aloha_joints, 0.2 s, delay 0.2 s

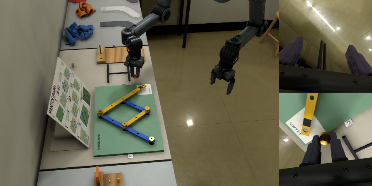R joints 16 -1 -8 74 -70 -88 -134, 464 -121 103, 2 1 -100, 52 -85 0, 24. L joints -31 -3 9 130 14 -99 -23, 241 307 167, 0 0 -100, 0 100 0, 94. Torso joints 576. Base. Camera 1338 947 1220, -48 -56 -67, -76 65 0
[-0.549, -0.055, 0.157, 2.270, 0.236, -1.722, -0.396, 1.00, 0.283, -0.019, -0.132, 1.296, -1.225, -1.541, -2.336, 0.25, 0.576, 0.000, 0.000, 0.000]

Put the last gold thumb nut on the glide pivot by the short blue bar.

[-0.549, -0.055, 0.156, 2.269, 0.236, -1.722, -0.395, 1.00, 0.282, -0.019, -0.131, 1.295, -1.226, -1.543, -2.336, 0.00, 0.576, 0.096, 0.040, -0.002]
